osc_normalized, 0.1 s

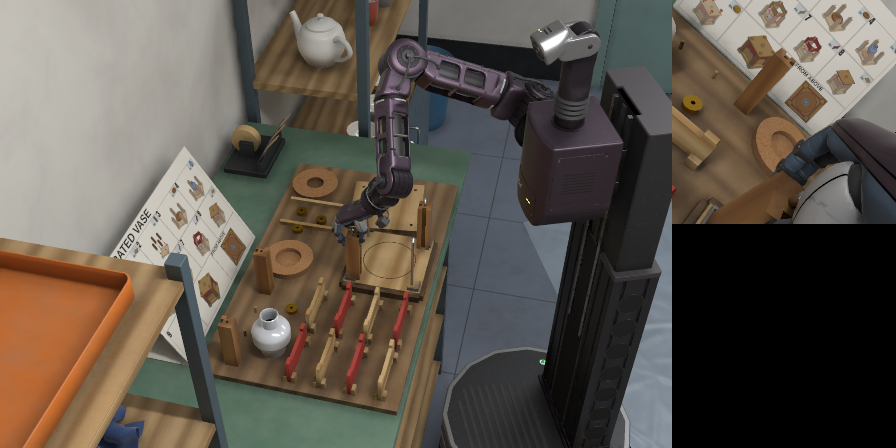R 497 -34 148, -1 0 -100, 92 -38 -1, 20, tips 12 22 104, 19 55 105, 6 55 105, -8 36 47, -18 35 43. Base. Camera 649 1368 1468, -6 -74 -67, -99 12 -4

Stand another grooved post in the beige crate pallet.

[0.000, 0.000, 0.000, 0.000, 0.000, 0.000, 0.34, 0.002, -0.015, 0.000, 0.001, 0.016, 0.000, -0.001, 0.014, 0.000, 0.000, 0.000, 0.000, 0.000, 0.000, 0.000, 0.000, 0.000, 0.000]
